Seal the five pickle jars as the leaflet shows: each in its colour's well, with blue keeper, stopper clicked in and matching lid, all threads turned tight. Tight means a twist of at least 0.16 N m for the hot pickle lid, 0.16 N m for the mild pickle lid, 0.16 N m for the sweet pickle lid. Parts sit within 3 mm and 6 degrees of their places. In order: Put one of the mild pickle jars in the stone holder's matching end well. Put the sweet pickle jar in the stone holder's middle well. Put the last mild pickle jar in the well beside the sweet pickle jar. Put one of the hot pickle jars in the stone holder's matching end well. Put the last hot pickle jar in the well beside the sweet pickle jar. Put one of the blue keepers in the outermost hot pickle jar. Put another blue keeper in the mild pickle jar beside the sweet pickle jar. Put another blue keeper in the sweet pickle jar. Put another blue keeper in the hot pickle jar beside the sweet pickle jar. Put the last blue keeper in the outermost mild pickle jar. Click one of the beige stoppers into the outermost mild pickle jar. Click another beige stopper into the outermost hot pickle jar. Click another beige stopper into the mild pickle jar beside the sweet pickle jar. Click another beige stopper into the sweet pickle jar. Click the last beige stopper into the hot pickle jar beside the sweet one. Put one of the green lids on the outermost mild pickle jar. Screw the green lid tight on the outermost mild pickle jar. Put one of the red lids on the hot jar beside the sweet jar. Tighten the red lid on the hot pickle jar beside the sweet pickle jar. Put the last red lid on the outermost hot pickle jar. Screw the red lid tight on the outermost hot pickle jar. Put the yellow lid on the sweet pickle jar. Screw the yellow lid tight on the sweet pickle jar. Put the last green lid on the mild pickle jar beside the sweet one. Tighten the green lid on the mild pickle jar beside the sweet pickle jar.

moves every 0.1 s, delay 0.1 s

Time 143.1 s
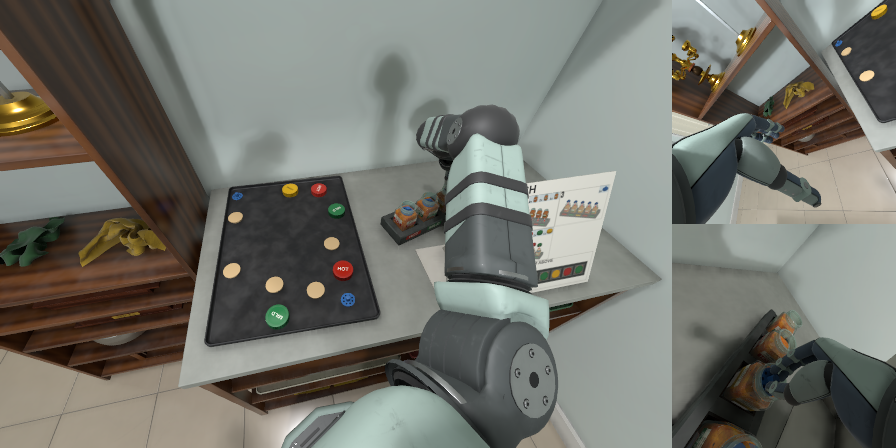C549 R591630405500600500595499531009t513527605i520548606m506549605r492535550e554550336 L405579259500600500563500422081t513510603i518411604m503411605r489410602e405527176 E461549

R499479498t500498500i500505500r500499502
R500477498t500501500i500502500r500499504
R500480499r500499505
R500485499
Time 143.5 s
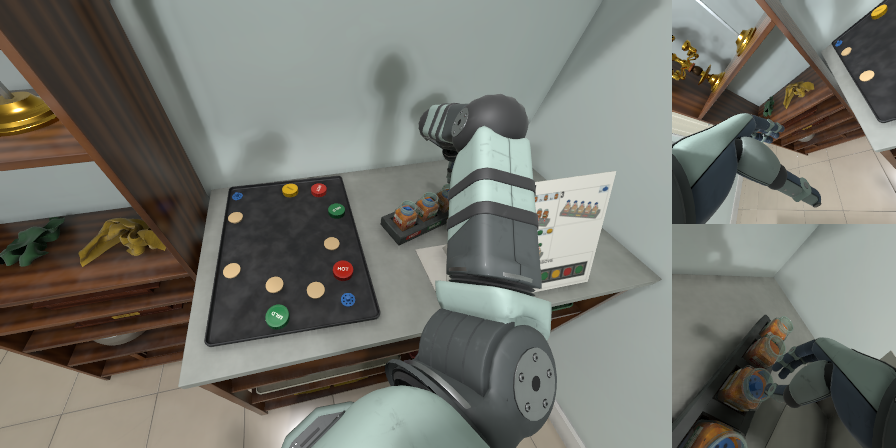C549 R591621405500600500595500531016t513525605i520553606m506553605r492534552e554546335 L405579259500600500563500422081t513510603i518411604m503411605r489410602e405527176 E461549

hold
hold
hold
Rr500500501 B501502503
B506506513
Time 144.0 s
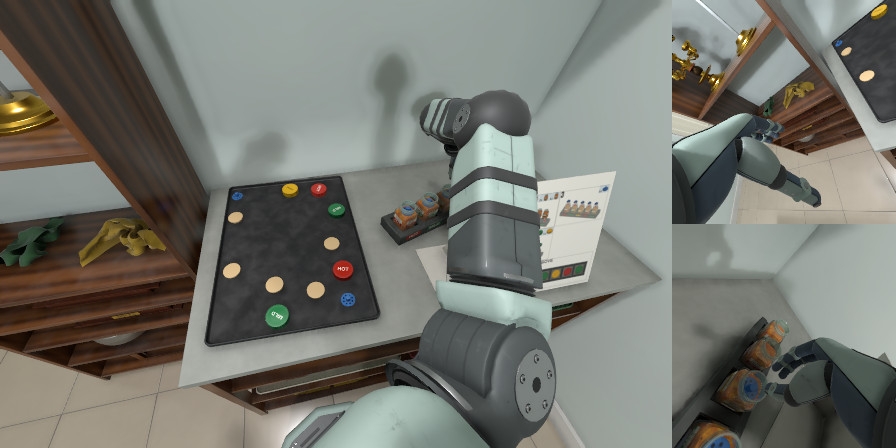C549 R591619405500600500595500531015t513525605i520553606m506553605r492533555e554544334 L405579259500600500563500422081t513510603i518411604m503411605r489410602e405527176 E461549

R499498498 B512513528
R496497499500500500500 B519521543
R494497499 B524527555
B528532564
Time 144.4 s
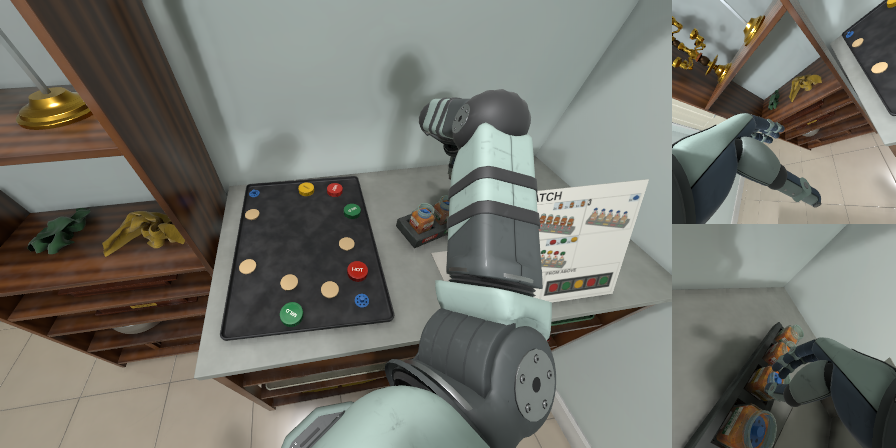C549 R590619405500600500595500531015t513525605i520553606m506553605r492533556e551544334 L404578259500600500563501422081t513510603i518411604m503411605r489410602e403528175 E461549

B530536572
B531539576
B531539577
B531538575
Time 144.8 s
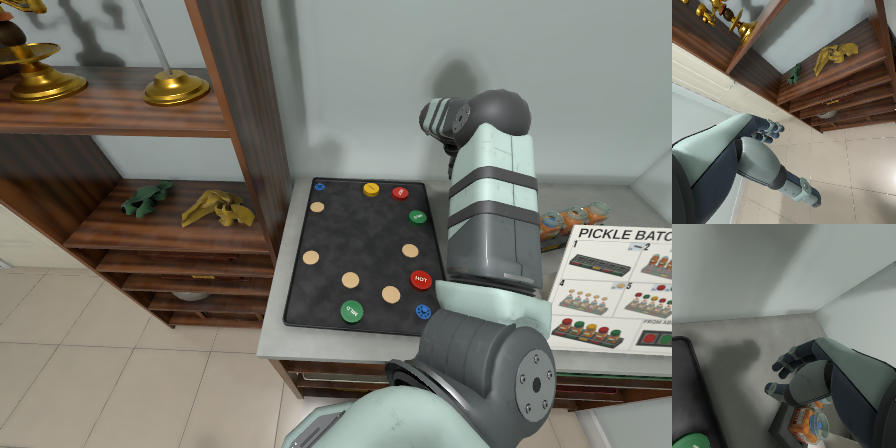C549 R591619404500600500595500531015t513525605i520553606m506553605r492533556e554544333 L405579259500600500563500422081t513510603i518411604m503411605r489410602e405528175 E461549

B529534569
B525530560
B521524550
B516517537
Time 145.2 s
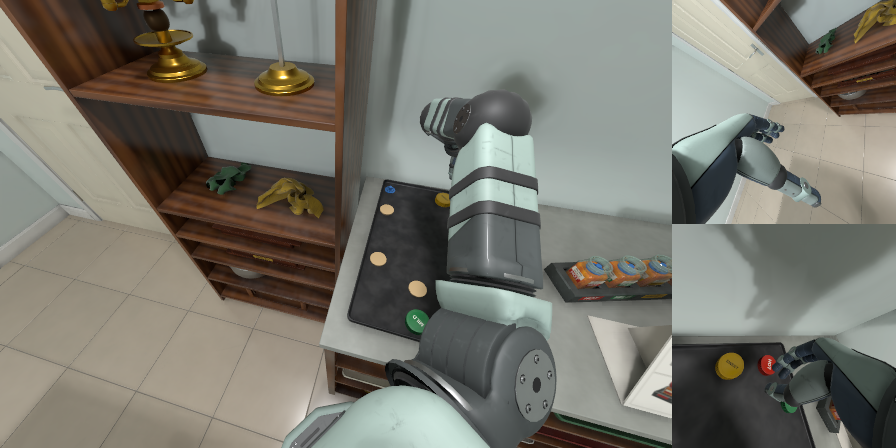C549 R592619405500600500595500531015t513525605i520553606m506553605r492533556e555544333 L405579259500600500563500422081t513510603i518411604m503411605r489410602e406527175 E461549

B509510521
hold
hold
hold
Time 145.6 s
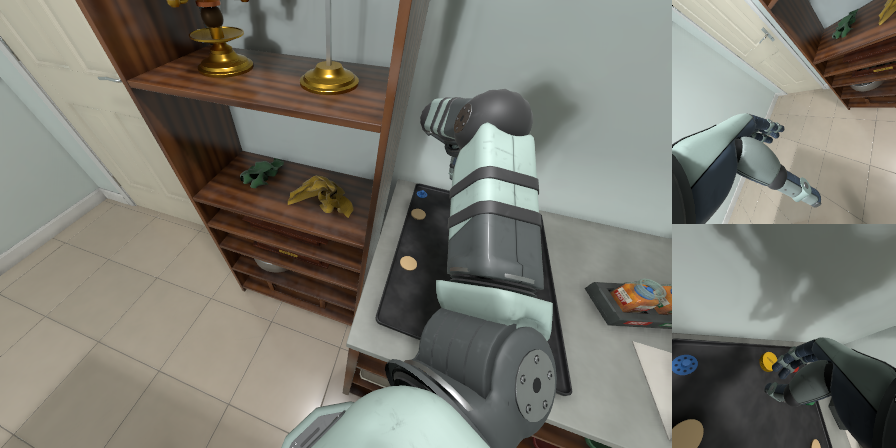C549 R592619404500600500595500531015t513525605i520553606m506553605r492533556e555544334 L405579259500600501563500422081t513510603i518411604m503411605r489410602e407527175 E461549

hold
hold
hold
hold
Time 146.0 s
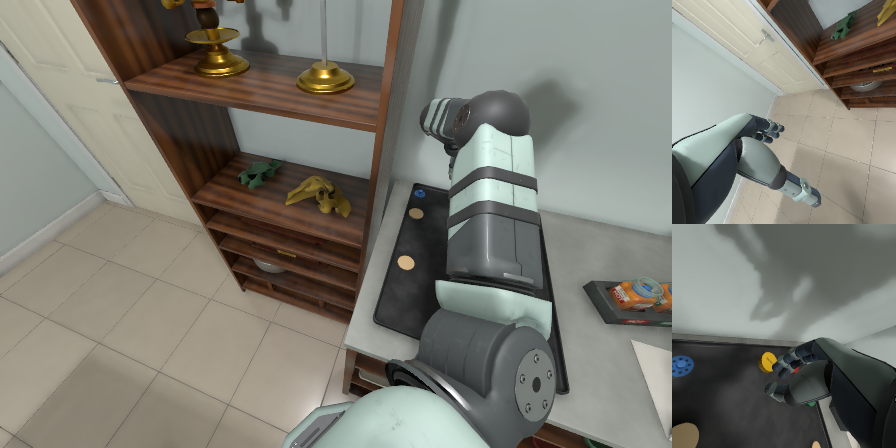C549 R591619405500600500595500531015t513525605i520553606m506553605r492533556e553544334 L405579259500600500563500422081t513510603i518411604m503411605r489410602e405527176 E461549

hold
hold
hold
R496504504500493500500
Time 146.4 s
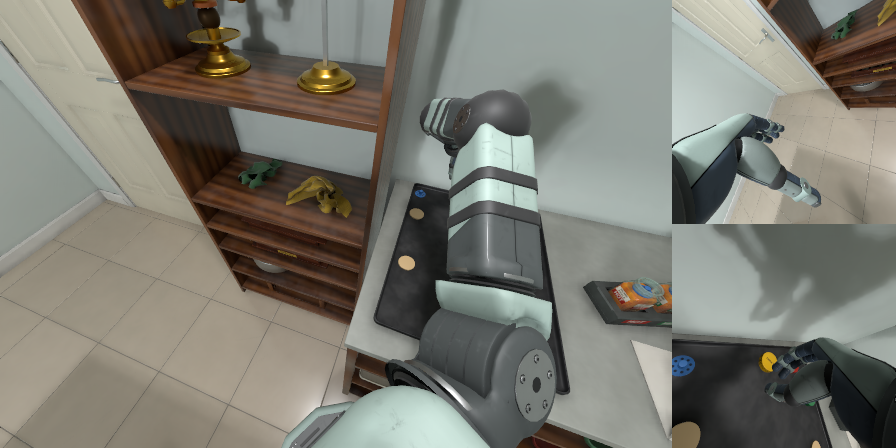C549 R591619405500600500595500531015t513525605i520553606m506553605r492533556e554544334 L405579259500600500563500422081t513510603i518411604m503411605r489410602e405527176 E461549

R493508509500486500500t500497500i500503500m500503500
R492511512500482500500t500494500i500506500m500507500
R492511512501481500500
R492511512501481500500
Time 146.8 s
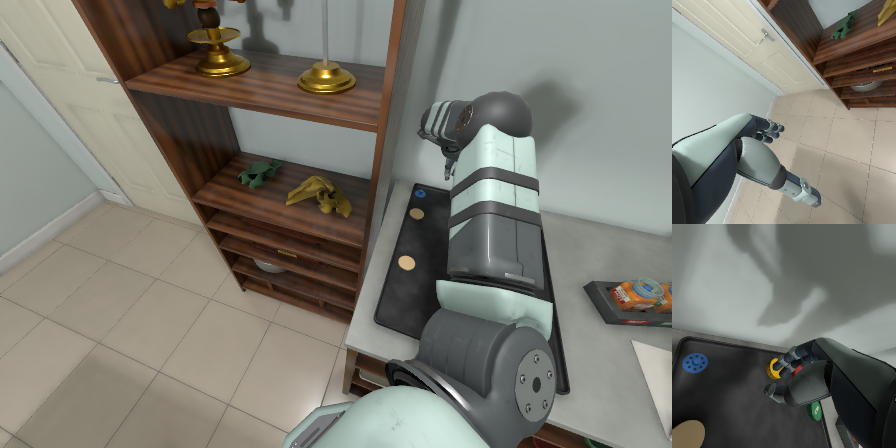C549 R589622408500600500589500546020t513523605i520556606m506556605r492533556e555545334 L405579259500600500563500422081t513510603i518411604m503411605r489410602e405527176 E461549

R492510512501482500500
R492511512500482500500
R491511512500482500500
R491511513501481501500
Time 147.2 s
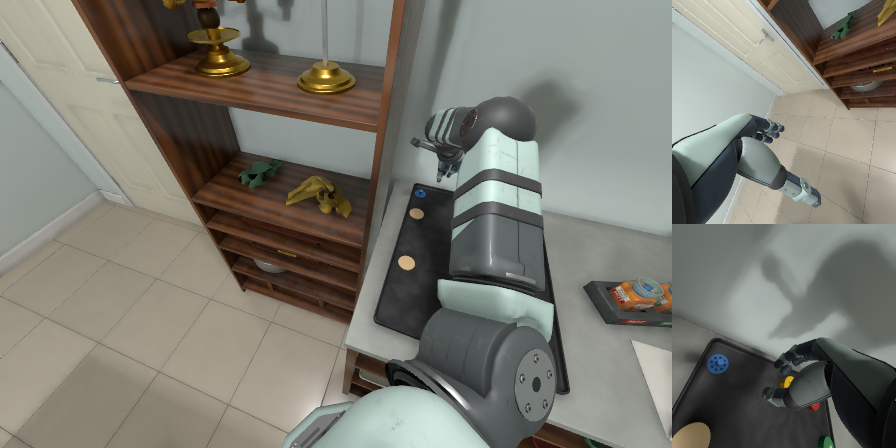C549 R585627414500600500574500568027t513520605i520559606m506560605r492533556e557547334 L405579259500600501563500422081t513510603i518411604m503411605r489410602e405527176 E461549

R492511512501481501500
R493511512500482500500
R492510512500482500500
R492511512501482500500
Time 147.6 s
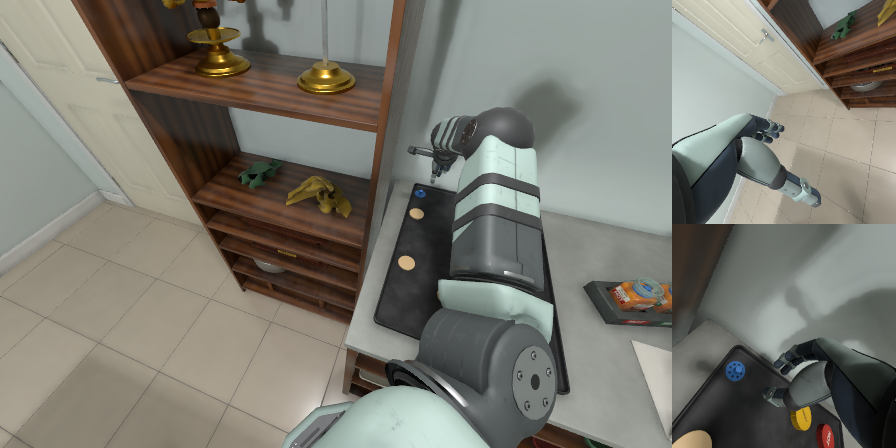C549 R582632420500600500553500585027t513520605i520559606m506560605r492533556e559551335 L405579259500600500563500422081t513510603i518411604m503411605r489410602e405527176 E461549

R492511512501482501500
R493510511501484501500
R495508508500486500500
R496504504500492500500
